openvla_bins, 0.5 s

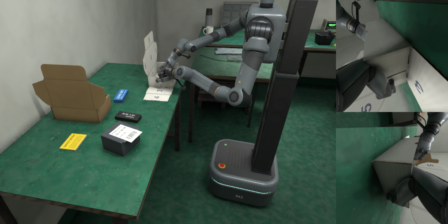R -26 -297 1651, -67 47 57, -20 63 -75, 7, tips 17 34 123, 25 58 123, 6 55 124, -13 56 120. L -73 -197 1452, -90 33 28, -6 55 -83, 0, tips 15 -36 109, 24 -51 107, 6 -45 64, -14 -43 57. Base. Camera 662, -2 -84 -54

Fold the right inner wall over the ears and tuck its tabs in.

128 114 120 104 147 104 34 128 122 130 128 130 128 128 133 129 128 130 128 128 128 128 128 128 128 0 128 128 128 128 128 128 128 128 128 128 128 128 128 128 128
